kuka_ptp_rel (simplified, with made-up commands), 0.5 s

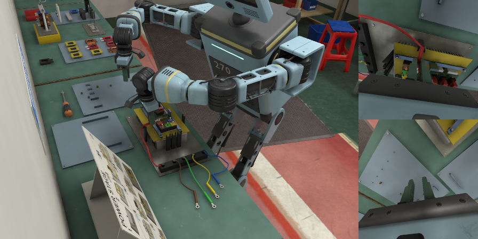R joints 117 78 -95 121 90 -89 -90, 397 -388 145, -1 -1 -100, 74 67 -1, 22. L joints 111 -6 -96 68 -84 87 -122, 472 -93 99, -12 3 -99, -27 -96 0, 8. Torso joints 432. Base. Camera 1088 751 911, -53 -59 -61, -76 65 3

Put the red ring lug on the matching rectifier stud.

R: PTP_REL {A1 0.08, A2 0.02, A3 0.07, A4 0.01, A5 0.05, A6 -0.08, A7 -0.01}
L: PTP_REL {A1 1.31, A2 2.06, A3 -2.52, A4 6.71, A5 -2.36, A6 -4.64, A7 4.57}
L: GRIP(0.3)
